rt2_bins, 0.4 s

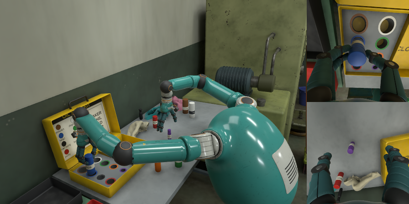R 439 20 990, 0 0 -100, 0 100 0, 126, tips 0 -75 146, 12 74 147, -12 74 147. L 538 508 977, 0 0 -100, 17 -99 0, 33, tips 0 25 145, 12 -24 146, -12 -25 147. Base. Camera -382 1005 1643, 64 -68 -37, -74 -67 -6

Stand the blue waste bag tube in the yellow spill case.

0 128 128 128 128 128 128 0 128 128 128 128 128 128 128 128 128 128 128 112 128 128 128 219 128 128 128 128 128 128 128 128 128 128 128 128
